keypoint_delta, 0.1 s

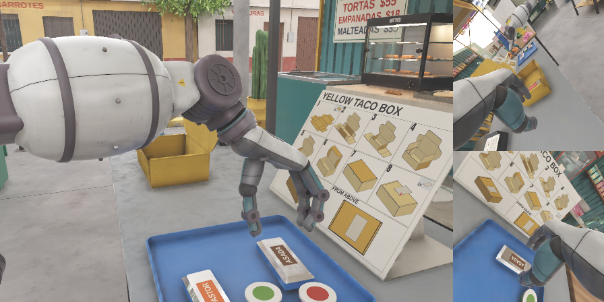R 91 281 535, 7 98 -20, 96 -1 28, 68, tips 21 14 153, 30 102 155, 6 102 154. L -321 209 1269, 24 97 -2, -45 13 89, 49, tips 21 -24 153, 29 -93 155, 6 -94 154. Base. Camera 374, 0 28 96, 100 0 0

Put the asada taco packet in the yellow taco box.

R502537503495500500505500500t500500500i500500500m500500500 L501500500497501504501500496t500500500i500500500m500501500
